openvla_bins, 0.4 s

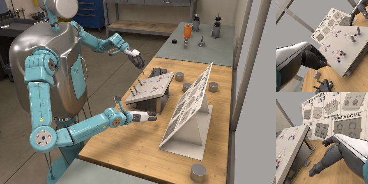R 26 111 1139, 16 0 99, 98 15 -16, 96, tips 15 -12 123, 21 106 124, 4 106 125. L 12 -153 1376, 42 82 39, -73 5 68, 0, tips 15 -41 124, 20 -51 125, 3 -55 125. Base. Camera 1620, -3 -84 -53

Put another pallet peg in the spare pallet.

128 128 128 128 128 128 255 128 128 128 128 128 128 128 128 128 125 157 118 124 133 119 1 128 128 128 128 127 128 128 128 128 128 128 128
